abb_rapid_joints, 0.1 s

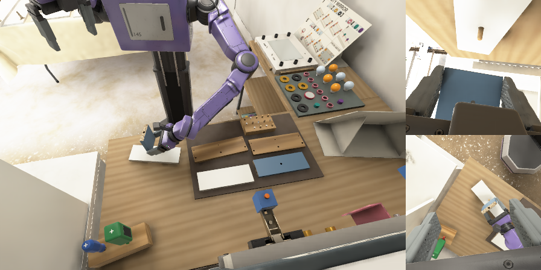R joints 157 -7 29 60 121 127 104, 494 -74 541, -1 -18 -98, -85 51 -8, 94. L joints 60 38 101 81 102 59 -87, 540 39 104, -1 -78 -62, 100 -1 0, 79. Torso joints 835. Base. Camera 953 288 799, -56 -5 -83, -6 100 -2
T_ROB_R: MoveAbsJ [156.7,-7.3,29.4,60.3,120.6,127.0,104.3], vmax, fine, tool0;
T_ROB_R: g_MoveTo 94.0;
T_ROB_L: MoveAbsJ [59.9,38.4,100.7,81.3,101.6,58.6,-86.8], vmax, fine, tool0;
T_ROB_L: g_MoveTo 79.5;
Set_torso [835.5];
Set_base [0.0,0.0,0.0];

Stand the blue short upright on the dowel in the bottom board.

T_ROB_R: MoveAbsJ [156.7,-7.3,29.4,60.3,120.6,126.9,104.3], vmax, fine, tool0;
T_ROB_L: MoveAbsJ [59.5,38.0,100.7,80.6,101.7,58.1,-87.2], vmax, fine, tool0;
T_ROB_L: g_MoveTo 69.3;
